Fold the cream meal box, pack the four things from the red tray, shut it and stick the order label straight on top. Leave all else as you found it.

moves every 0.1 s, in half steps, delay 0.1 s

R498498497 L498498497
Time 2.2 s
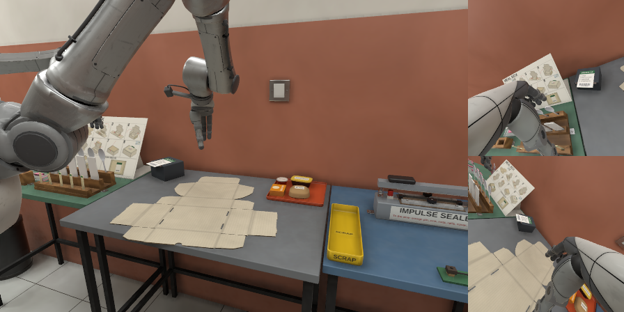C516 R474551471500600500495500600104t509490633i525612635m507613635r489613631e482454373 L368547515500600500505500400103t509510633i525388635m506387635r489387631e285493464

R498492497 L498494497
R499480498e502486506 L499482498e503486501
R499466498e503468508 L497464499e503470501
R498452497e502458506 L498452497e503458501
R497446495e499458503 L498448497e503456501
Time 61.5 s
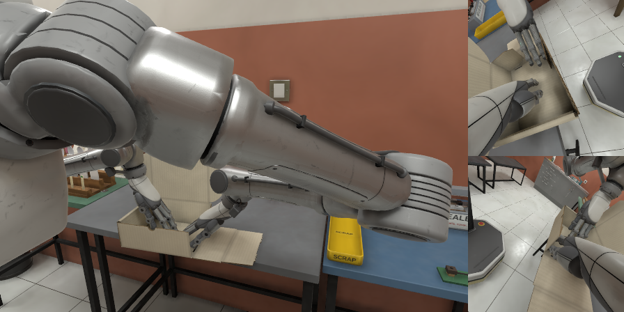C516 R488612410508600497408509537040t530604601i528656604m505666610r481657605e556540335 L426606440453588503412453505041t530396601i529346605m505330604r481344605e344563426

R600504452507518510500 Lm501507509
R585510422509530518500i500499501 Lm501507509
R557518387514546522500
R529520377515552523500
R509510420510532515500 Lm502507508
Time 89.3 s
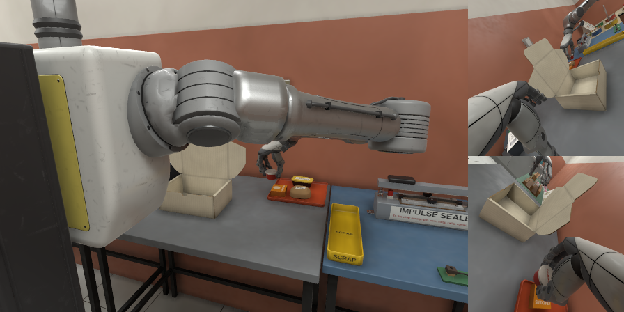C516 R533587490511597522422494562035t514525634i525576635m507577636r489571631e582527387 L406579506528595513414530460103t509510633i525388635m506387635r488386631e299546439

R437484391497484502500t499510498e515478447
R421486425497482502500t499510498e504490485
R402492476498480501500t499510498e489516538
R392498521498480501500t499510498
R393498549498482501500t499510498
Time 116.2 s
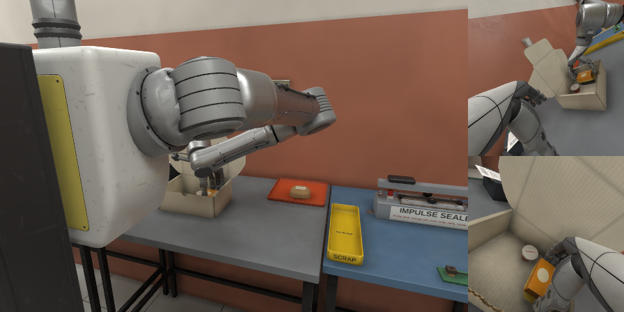C516 R478603486498600500531500595077t511503634i525596636m507596635r489596631e551525432 L406579506528595513414530460103t509510633i525388635m506387635r488386631e299546439

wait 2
R502498496
hold
R501484497
R501462497
R501440497
R502424499e505440504
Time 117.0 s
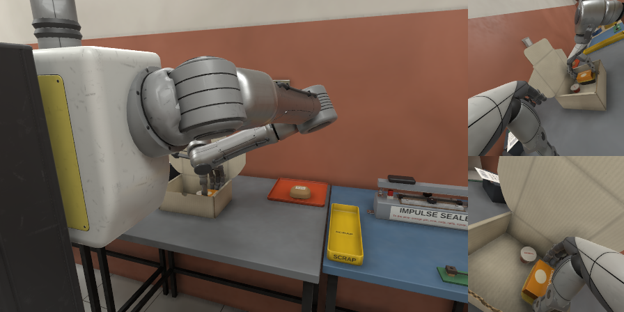C516 R478600486498600500532500595077t511504634i525597636m507597635r489598631e552523432 L406579506528595513414530460103t509510633i525388635m506387635r488386631e299546439

R502432499e502448503
R501466497e499474503
Re500496500
hold
hold
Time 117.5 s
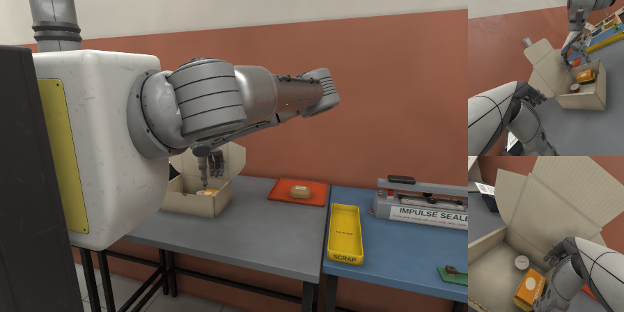C516 R478588486498600500531500595077t511505634i525597636m507597635r489598631e553513432 L406579506528595513414530460103t509510633i525388635m506387635r488386631e299546439

hold
hold
R549492480500472500500t500498500i500502500m500502500r500502500
R597486462501444497500t499495500i500506500m500506500r500506500e607462393
R618484453502434499500t499492500i500509500m500509500r500509500e612448365
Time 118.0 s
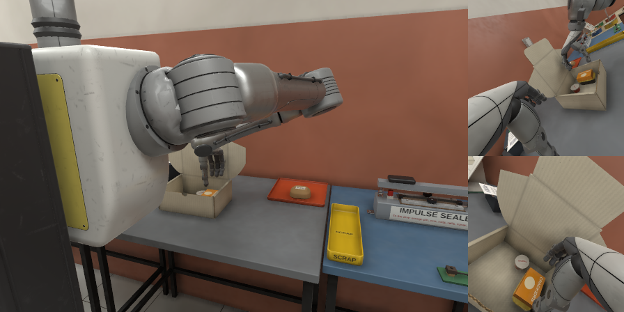C516 R481587485499600500523501597077t511504634i525597636m507597635r489598631e558512428 L405580506528595513414530460103t509510633i525388635m506387635r488386631e299546439

R619486455500432500500e590442364
R618490467500432500500e566436375
R615492481500436500500e538426402
R602494502500446500500e508422451
R584496518500458500500e481414503
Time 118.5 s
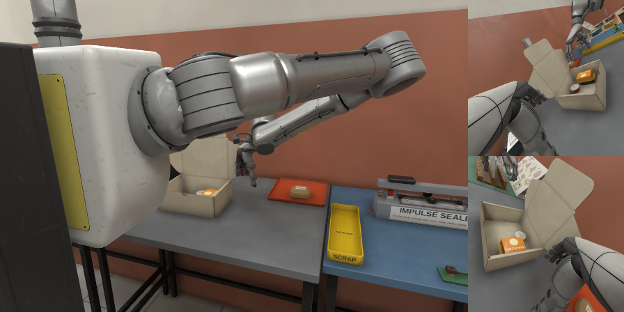C516 R513585476500600500462500592094t510496634i525606636m507606635r489607631e579496395 L406579506528595513414530460103t509510633i525388635m506387635r488386631e299546439

R572500525500464500500e453400545
R554500524502474499500
R537496519501484497500
R528490520503490498500e454456547
R522490519503492498500e494506513
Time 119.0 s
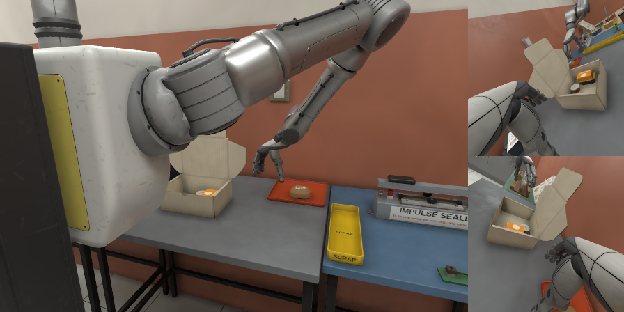C516 R530585482500600501436499577094t510496634i525606636m507606635r489607631e568472404 L406579506527595513414530460103t509510633i525388635m506387635r488386631e299546439

R522506504499492498500e507526507
R524510501497492499500e501516512
R521506506498490501500e494510516
R518500509500490500500e494510516
R519500511500492500500e496512515
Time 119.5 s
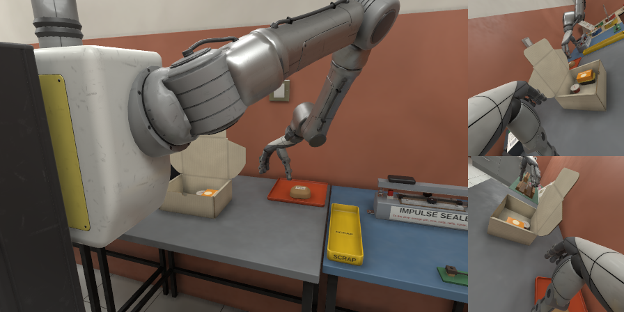C516 R536585485501600501430499571094t510496634i525606636m507606635r489607631e567474407 L406579506527595513414530460103t509510633i525388635m506387635r488386631e299546439

R519500511500492500500e496512515
R531502518500486500500e494522523
R565504541502470499500e492548539
R590508560502458499500e493586550
R592518559499458498500e491614552
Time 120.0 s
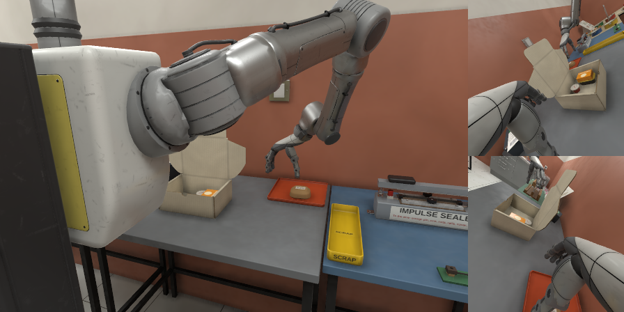C516 R546585492501600502419499559094t510496634i525606636m507606635r489607631e565479412 L406579506528595513414530460103t509510633i525388635m506387635r488386631e299545439

R583528548499464498500e480628557
R557546532502474499500e478630546
R528566517502486499500e478630529
R513554506e483592514
R504522499502500499500
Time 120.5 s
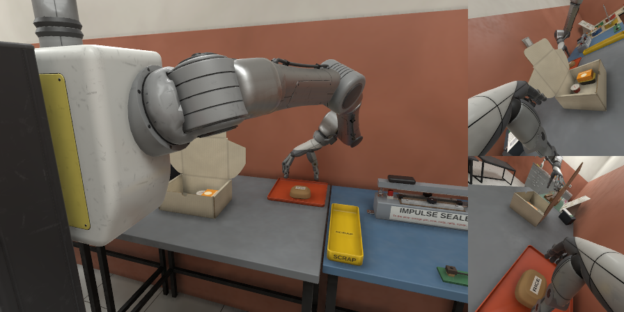C516 R564597504501600502406500533094t510496634i525606636m507606635r489607631e562512424 L406579506527595513414530460103t509510633i525388635m506387635r488386631e299545439

hold
R498496497
hold
R499508498500498500500
R499522498e487544506
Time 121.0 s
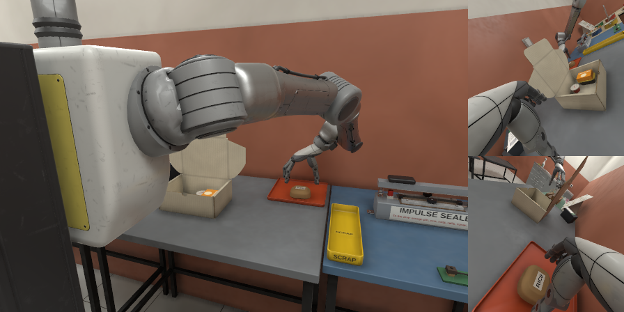C516 R564599504501600502406500533094t510496634i525606636m507606635r489607631e561516424 L406579506528595513414530460103t509510633i525388635m506387635r488386631e299545439

R498530497500498500500e488554503
R498528497500498500500e483552504
R499516496e487538502
hold
hold
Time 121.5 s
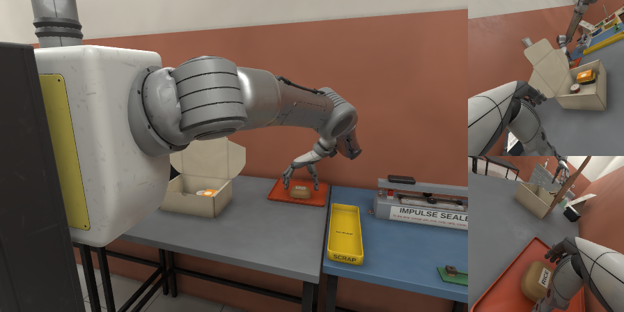C516 R564606504501600502405500531094t510496634i525606636m507606635r489607631e559525425 L406579506527595513414530460103t509510633i525388635m506387635r488386631e299545439

R498498497
hold
Rm500499500r500499500
R498504497t501504500i500496500m500495500r500496500
R497514495t501507500i500493500m500492500r500492500
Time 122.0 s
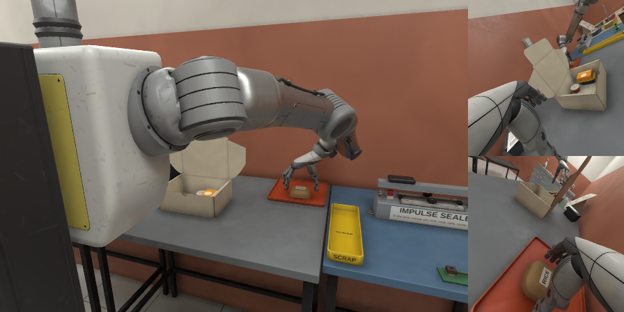C516 R564606504501600502405500531094t510496634i525606636m507606635r489607631e559526425 L406579506528595513414530460103t509510633i525388635m506387635r488386631e299545439

R497520495502500499500t502509500i500490500m500490500r500490500
R498520497t502509500i500490500m500495500r500490500
R498512497t501504500i500496500m500495500r500495500
Rt500499500i500501500m500499500r500497500
Rt500506500i499498500m500498500r500497500
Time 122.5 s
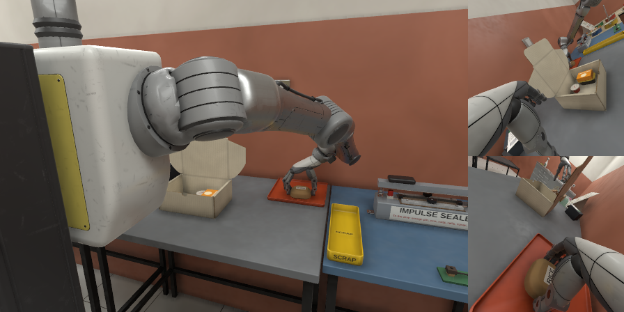C516 R564611504501600503405500531075t511505634i525595636m507596635r489594631e557530425 L406579506528595513414530460103t509510633i525388635m506387635r488386631e299545439

Rt501514500i499494500m500497500
Rt501519499i499490500m500495499
Rt501518499
Rt501519499i500489500m500493499r500497500
Rt501518499m500493500
Rt501518499
Rt501518499i499490500
R498480494t501519499
R498454494t501519499
R498422497t501519499
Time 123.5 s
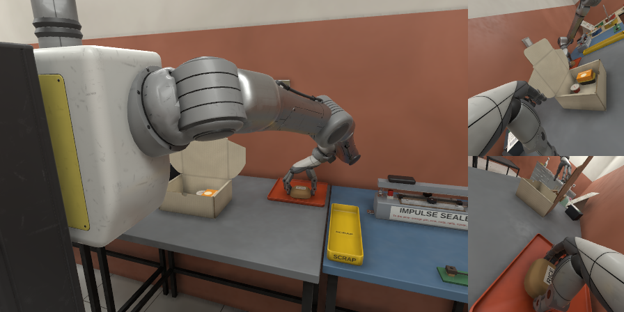C516 R564610504501600503405501531072t511507634i525595636m507595635r489593631e558528425 L406579506528595513414530460103t509510633i525388635m506387635r488386631e299545439

R498406497t500519499
R499430496t500519499
R499470496t500519499
Rt500519499
Rt500519499
